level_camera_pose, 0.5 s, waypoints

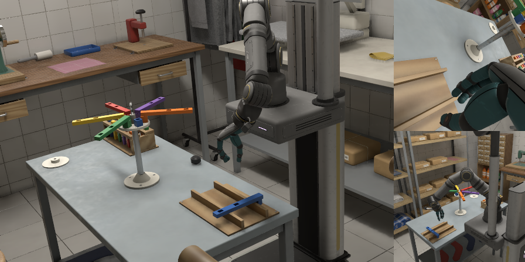R 43 627 1424, 10 99 1, -87 9 49, 27, tips 12 19 105, 17 59 106, 4 59 106. Base. Camera 775, -3 35 94, 100 9 0
R511657606510599501413509549027t500500500i500500500m500500500 B500500500

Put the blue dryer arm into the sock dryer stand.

R524676595501600508444494582027t500499500
